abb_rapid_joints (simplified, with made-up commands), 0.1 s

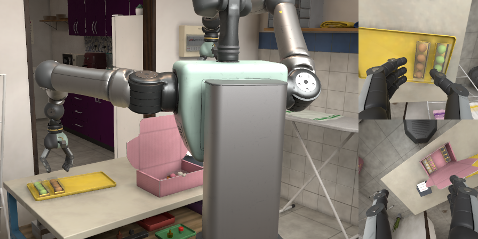R joints 146 7 -128 82 -74 58 64, 538 -73 1303, 0 0 -100, 0 100 0, 126, tips 0 -75 145, 23 74 147, 0 74 147, -23 74 147. L joints 104 60 -126 69 -70 15 31, 540 550 946, -1 -1 -100, -36 93 -1, 49, tips 0 34 145, 23 -32 147, 0 -33 147, -23 -32 147. Torso joints 800. Base. Camera -1096 357 1484, 96 -18 -21, -18 -98 1
T_ROB_R: MoveAbsJ [146.0,6.7,-127.8,81.7,-73.9,58.4,63.9], v10, fine, tool0;
T_ROB_R: g_MoveTo 126.1;
T_ROB_R: Set_thumb [0.0,-75.3,145.1];
T_ROB_R: Set_index [23.0,73.6,146.7];
T_ROB_R: Set_middle [0.0,73.6,146.7];
T_ROB_R: Set_ring [-23.0,73.6,146.7];
T_ROB_L: MoveAbsJ [103.8,59.5,-126.2,69.3,-69.8,15.4,31.0], v10, fine, tool0;
T_ROB_L: g_MoveTo 49.1;
T_ROB_L: Set_thumb [0.0,34.2,145.1];
T_ROB_L: Set_index [23.0,-32.2,146.5];
T_ROB_L: Set_middle [0.0,-32.5,146.7];
T_ROB_L: Set_ring [-23.0,-32.1,146.7];
Set_torso [799.6];
Set_base [0.0,0.0,0.0];

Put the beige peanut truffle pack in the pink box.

T_ROB_R: MoveAbsJ [146.1,6.8,-127.7,81.8,-74.0,58.4,64.0], v10, fine, tool0;
T_ROB_L: MoveAbsJ [100.6,57.6,-126.5,64.6,-67.2,16.6,29.2], v200, fine, tool0;
T_ROB_L: g_MoveTo 49.4;
T_ROB_L: Set_thumb [0.0,34.4,145.2];
T_ROB_L: Set_index [23.0,-32.4,146.5];
T_ROB_L: Set_ring [-23.0,-32.3,146.7];
